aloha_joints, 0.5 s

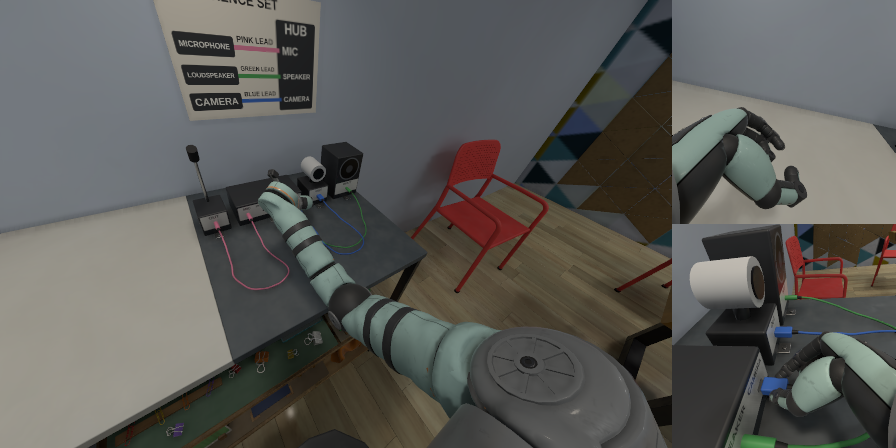R joints 56 8 6 71 -5 -102 154, 705 -306 47, 75 -4 -66, -20 -96 -17, 2, tips 8 30 103, 13 52 106, 6 38 53. L joints 6 52 30 127 88 -76 88, 475 357 172, 41 -71 -58, -87 -49 -1, 13, tips 14 -21 90, 14 -58 92, 5 -37 62. Torso joints 186. Base. Head -34 32. Camera 168 -49 492, 59 -47 -66, -55 -83 11
[0.098, 0.914, 0.523, 2.211, 1.534, -1.333, 1.544, 0.17, 0.014, -0.021, 0.090, 0.014, -0.058, 0.092, 0.005, -0.037, 0.062, 0.973, 0.139, 0.111, 1.244, -0.080, -1.774, 2.696, 0.03, 0.008, 0.030, 0.103, 0.013, 0.052, 0.106, 0.006, 0.038, 0.053, 0.186, 0.000, 0.000, 0.000, -0.591, 0.558]

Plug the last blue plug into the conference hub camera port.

[0.101, 0.914, 0.520, 2.207, 1.533, -1.332, 1.542, 0.17, 0.014, -0.021, 0.090, 0.014, -0.058, 0.092, 0.005, -0.037, 0.062, 1.000, 0.139, 0.118, 1.197, -0.084, -1.762, 2.710, 0.00, 0.021, 0.061, 0.087, 0.020, 0.020, 0.088, 0.005, 0.038, 0.053, 0.186, 0.000, 0.000, 0.001, -0.588, 0.558]
